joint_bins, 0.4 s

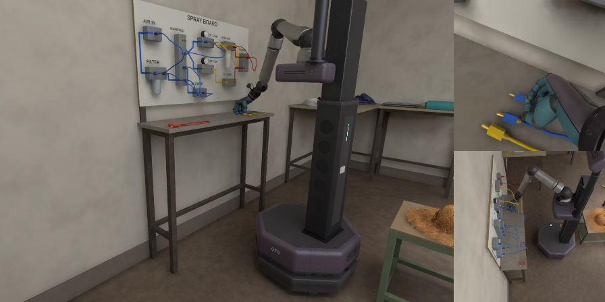R joints 25 71 7 88 -86 -30 65, 584 -45 776, -7 38 -92, 99 17 0, 1, tips 18 32 106, 19 53 108, 7 44 74, -10 40 66, -22 39 60. Torso joints 761. Base. Camera -670 1207 996, 71 -66 -25, -67 -74 2

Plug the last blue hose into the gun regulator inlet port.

128 128 128 128 128 128 128 0 129 136 125 129 124 124 128 128 125 128 128 126 129 128 126 128 128 128 128
